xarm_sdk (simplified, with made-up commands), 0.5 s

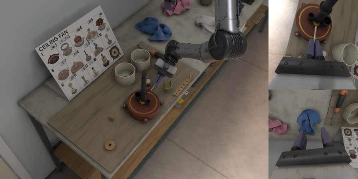R 61 -56 248, 1 0 -100, 67 74 0, 45. L 261 324 111, 61 37 -70, 62 -77 14, 4. Base. Camera 615 1105 1105, -19 -60 -78, -96 30 0
right.set_servo_cartesian([60.6, -55.6, 247.6, 179.8, 0.3, 137.8])
right.set_gripper_position(409)
left.set_servo_cartesian([261.4, 323.7, 110.7, 169.0, -44.4, 46.8])
left.set_gripper_position(34)
base.move(0.0, 0.0, 0.0)

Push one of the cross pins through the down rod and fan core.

right.set_servo_cartesian([60.4, -55.9, 247.8, 179.8, 0.2, 137.7])
left.set_servo_cartesian([287.5, 333.9, 94.7, 180.2, -49.8, 35.0])
left.set_gripper_position(0)
